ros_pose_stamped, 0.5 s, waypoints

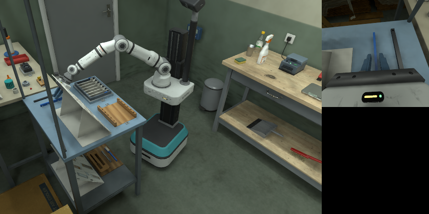R 764 -417 42, 67 -19 -72, -27 -96 0, 23. Base. Camera 1565 912 1071, -68 -41 -60, -56 83 7
pose: {position: {x: 0.7641, y: -0.4174, z: 0.0422}, orientation: {x: 0.919, y: -0.126, z: 0.371, w: 0.051}}
gripper: {position: 0.0229}
base: {forward: 0.0000, left: 0.0000, turn_left: 0.000}

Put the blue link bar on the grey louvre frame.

pose: {position: {x: 0.7715, y: -0.4193, z: 0.0204}, orientation: {x: 0.917, y: -0.125, z: 0.376, w: 0.053}}
base: {forward: 0.0001, left: 0.0000, turn_left: 0.000}
